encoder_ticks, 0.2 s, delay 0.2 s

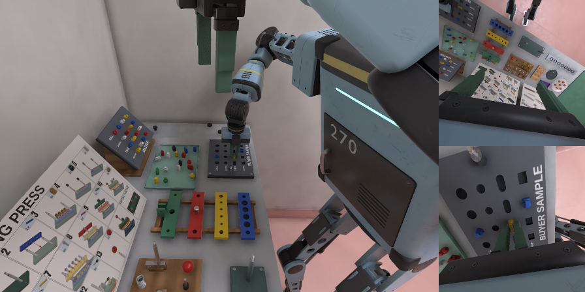R joints 10 92 -36 130 60 -55 -27, 243 -415 29, 0 1 -100, -97 25 0, 11. L joints 135 4 -73 69 -69 115 -105, 432 -12 523, 0 0 -100, 0 100 0, 110. Torso joints 471. Base. Camera 511 327 632, -21 -78 -58, -97 25 2
2158,3096,1635,3526,2729,1418,1742,11,3586,2088,1213,2837,1264,3357,850,110,471,0,0,2048

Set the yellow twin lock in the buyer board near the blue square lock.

2158,3094,1635,3526,2726,1415,1742,26,3586,2089,1213,2837,1264,3357,850,110,471,0,0,2048
